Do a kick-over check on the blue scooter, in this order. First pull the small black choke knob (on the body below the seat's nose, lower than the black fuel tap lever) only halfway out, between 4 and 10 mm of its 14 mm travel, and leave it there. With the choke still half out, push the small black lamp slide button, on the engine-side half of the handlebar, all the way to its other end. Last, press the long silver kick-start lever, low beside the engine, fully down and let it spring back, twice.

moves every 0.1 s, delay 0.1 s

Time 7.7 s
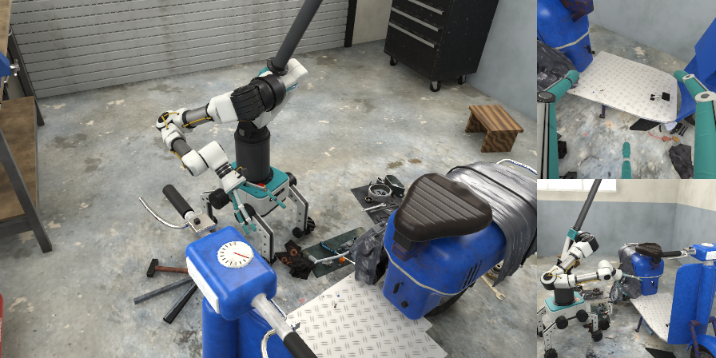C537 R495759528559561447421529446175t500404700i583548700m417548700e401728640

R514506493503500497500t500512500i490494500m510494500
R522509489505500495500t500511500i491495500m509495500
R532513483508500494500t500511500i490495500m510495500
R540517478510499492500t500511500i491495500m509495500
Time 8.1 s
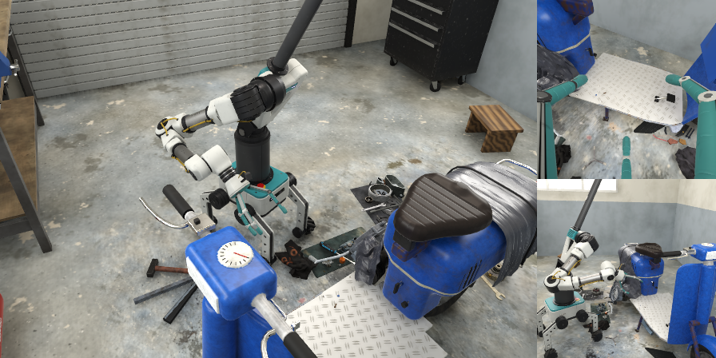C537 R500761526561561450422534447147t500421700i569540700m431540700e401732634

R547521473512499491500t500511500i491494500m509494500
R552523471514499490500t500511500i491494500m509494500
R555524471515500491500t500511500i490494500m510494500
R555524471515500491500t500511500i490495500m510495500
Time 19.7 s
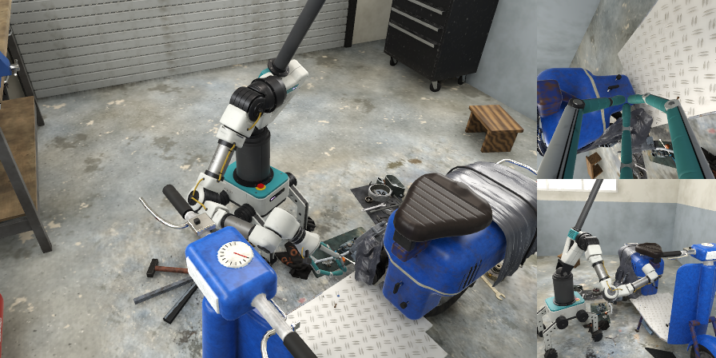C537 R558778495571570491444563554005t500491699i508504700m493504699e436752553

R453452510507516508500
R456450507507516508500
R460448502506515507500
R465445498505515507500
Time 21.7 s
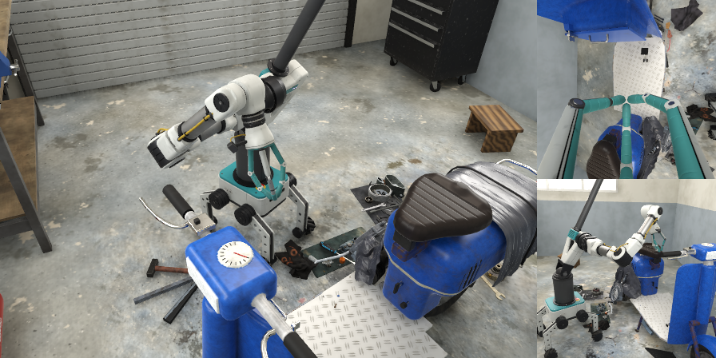C537 R502684480522592469497533594005t500491699i508504700m493504699e425673530

R474440486501514506500e507438511
R473445484500514505500e507442514
R471451480500515505500e507445517
R468459474500515505500e507451519
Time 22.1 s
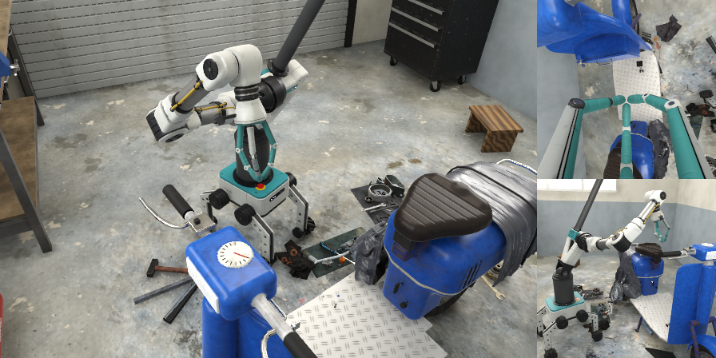C537 R493667476513594468509531595005t500491699i508504700m493504699e426657533

R465468467500514505500e509451520
R462476462499514505500e512454520
R460482457498514505500e516457518
R459485455498513505500e523462512
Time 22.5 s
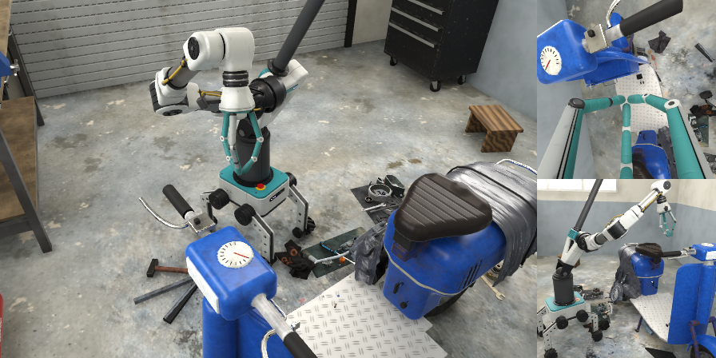C537 R481655465502595468523531592005t500491699i508504700m493504699e429640540

R460487455498513505500e529471503
R464488461497511504500
R471491468497510503500
R479493477498507503500
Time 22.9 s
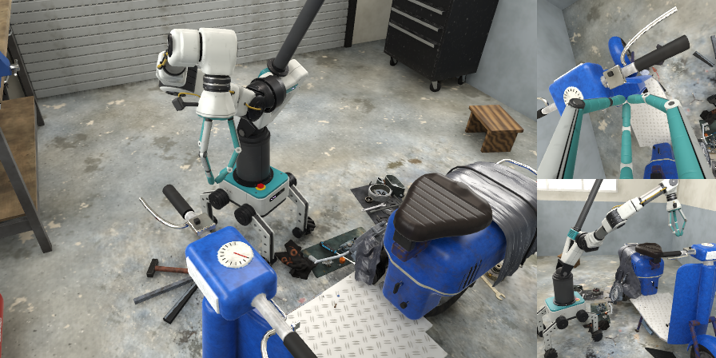C537 R466651448491594467536534587005t500491699i508504700m493504699e439627542

R486495486
R493496493499502501500
hold
hold
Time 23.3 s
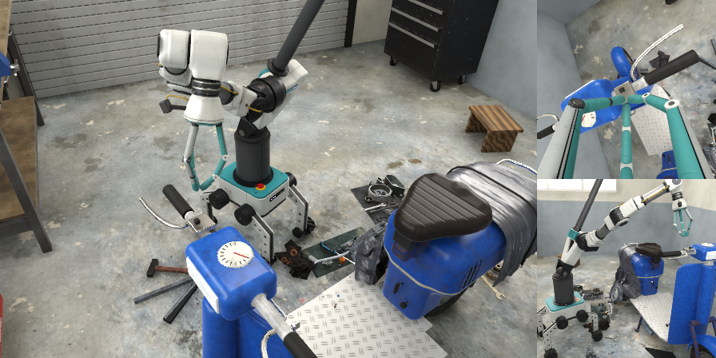C537 R461650443488594467540535585005t500491699i508504700m493504699e443626541

hold
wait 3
R500499503
hold
hold
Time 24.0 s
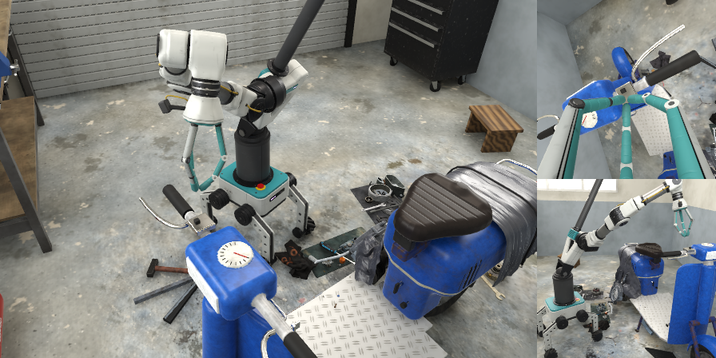C537 R461649442488593467540535584005t500491699i508504700m493504699e443626541

hold
R498503501
R496508499
R492518496
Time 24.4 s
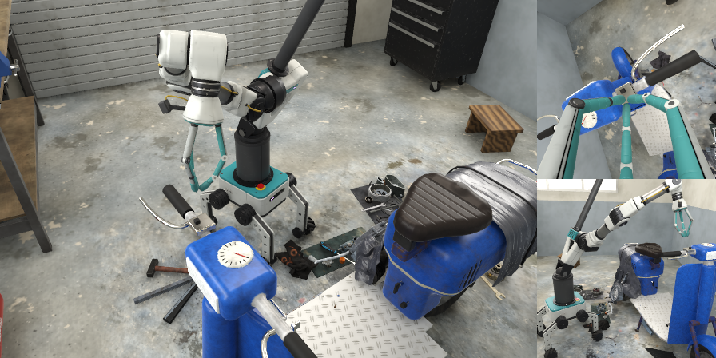C537 R461651442488593467540535584005t500491699i508504700m493504699e442627541

R489525493
R488529492
R490528493
R494523495
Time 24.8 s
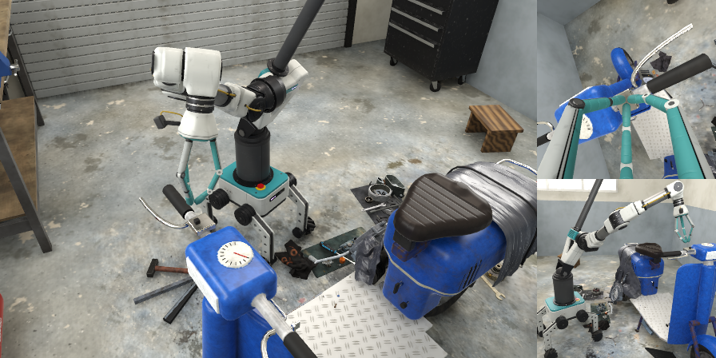C537 R457660439488593467540535584005t500491699i508504700m493504699e437632539

R498517498
R500511499
R500507500
hold
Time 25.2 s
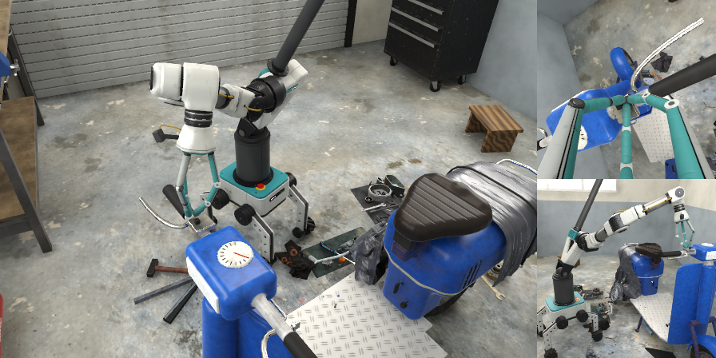C537 R456665438488593467540535584005t500491699i508504700m493504699e435634539

hold
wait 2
R502499501
R503499498
R505498496
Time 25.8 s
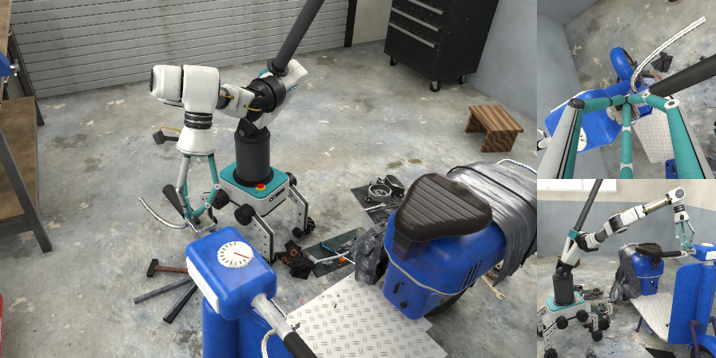C537 R456666437488593467540535584005t500491699i508504700m493504699e435635539

R505498495
R505498495
R505498495
Rm496498501
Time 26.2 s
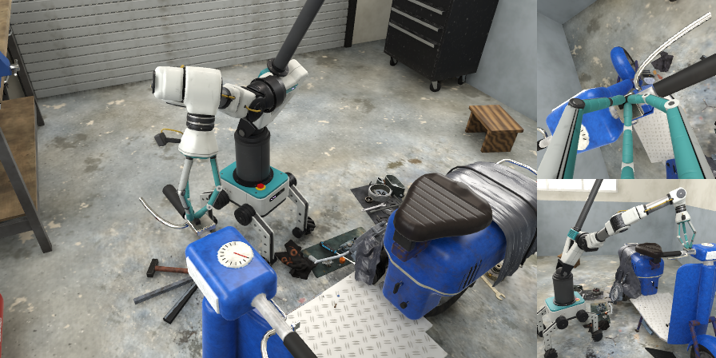C537 R458666435488594467540535584004t500491699i508504700m495506699e439634537

R502498499m495498502
Rm494498502
Rm494497502
Rm493497501
Rm492496501
hold
R500497503m491496502
R498493505m491495502
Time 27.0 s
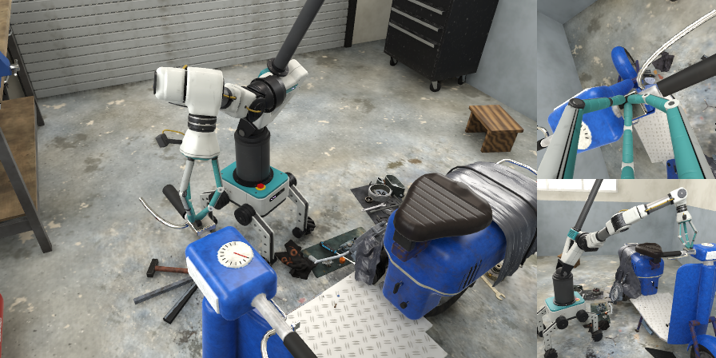C537 R459665434488594467540535584004t500491699i508504700m495506699e439634537

R497486508m490495502
R500479512
R505474519m497499500
R513473527m505503499
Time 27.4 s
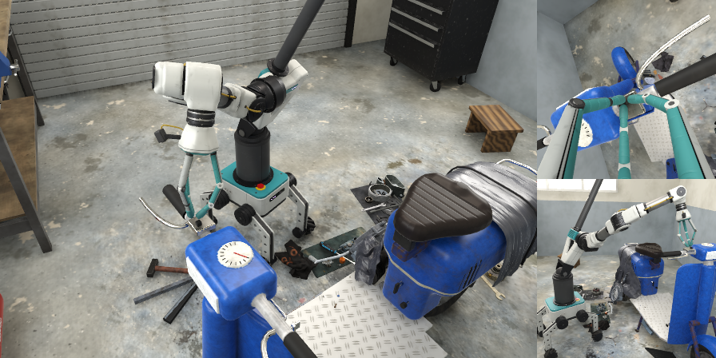C537 R458661436488593467540535584009t500491699i508504700m486501701e440631539

R521474535m506503499
R527477540e496492510
R530478542e497492509
R527480537
